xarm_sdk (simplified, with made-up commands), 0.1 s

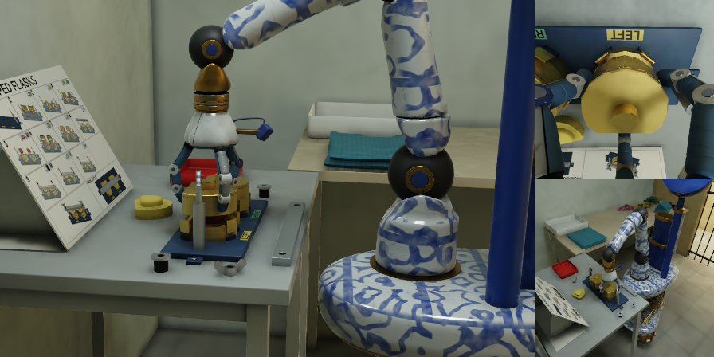R 416 52 79, 0 0 -100, 53 85 0, 80, tips 0 -48 146, 41 24 146, -42 24 146. Base. Camera 222 1305 420, 8 -97 -24, -100 -8 2
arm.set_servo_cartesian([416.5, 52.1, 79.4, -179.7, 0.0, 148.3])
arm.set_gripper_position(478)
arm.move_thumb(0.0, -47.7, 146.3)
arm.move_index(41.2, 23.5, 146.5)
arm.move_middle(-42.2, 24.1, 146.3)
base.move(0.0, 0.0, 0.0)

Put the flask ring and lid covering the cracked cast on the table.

arm.set_servo_cartesian([431.3, 51.0, 128.2, -179.7, 0.0, 148.3])
arm.set_gripper_position(389)
arm.move_thumb(0.0, -23.2, 140.6)
arm.move_index(8.9, 5.0, 135.5)
arm.move_middle(-11.0, 6.5, 136.3)
